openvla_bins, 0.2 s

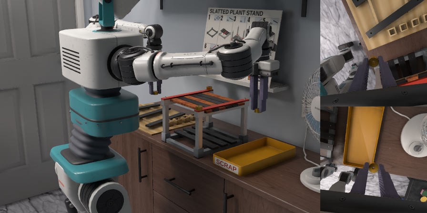R 336 2 1450, 5 95 29, 62 20 -76, 24. L -22 -68 1863, 2 96 27, 93 -12 36, 24. Base. Camera 642, -2 -96 -27

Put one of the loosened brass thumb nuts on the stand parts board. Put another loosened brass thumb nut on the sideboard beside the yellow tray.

127 150 101 126 132 133 31 126 146 137 131 200 147 30 128 128 128
